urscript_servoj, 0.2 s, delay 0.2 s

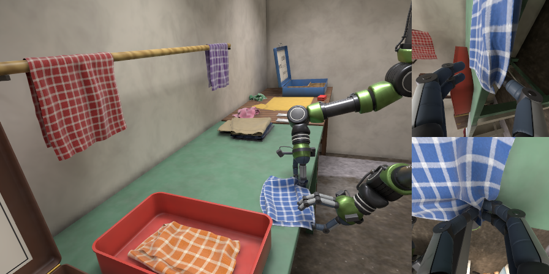R joints -13 -4 80 39 -83 76, 383 -82 23, 1 -2 -100, 34 -94 2, 2, tips 0 -11 144, 12 9 146, -12 7 146. L joints -70 -17 69 -44 -57 110, 336 103 13, 94 24 -24, -23 -6 -97, 54, tips 0 35 145, 12 -35 147, -12 -35 147. Torso joints 782. Base. Camera 255 792 521, 48 -81 -33, -88 -47 -10
servoj([-0.2315, -0.0726, 1.3991, 0.6771, -1.4523, 1.3273]) # right
rq_move(251) # right
set_thumb([0.000, -0.011, 0.144]) # right
set_index([0.012, 0.009, 0.146]) # right
set_middle([-0.012, 0.007, 0.146]) # right
servoj([-1.2150, -0.2901, 1.2068, -0.7725, -0.9935, 1.9244]) # left
rq_move(147) # left
set_thumb([0.000, 0.035, 0.145]) # left
set_index([0.012, -0.035, 0.147]) # left
set_middle([-0.012, -0.035, 0.147]) # left
set_torso([0.782])
set_base([0.000, 0.000, 0.0000])

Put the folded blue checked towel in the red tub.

servoj([-0.2316, -0.0722, 1.3983, 0.6772, -1.4525, 1.3263]) # right
rq_move(255) # right
set_thumb([0.000, 0.017, 0.127]) # right
set_index([0.012, -0.014, 0.133]) # right
set_middle([-0.012, -0.014, 0.134]) # right
rq_move(177) # left
set_thumb([0.000, 0.027, 0.145]) # left
set_index([0.012, -0.028, 0.147]) # left
set_middle([-0.012, -0.028, 0.147]) # left
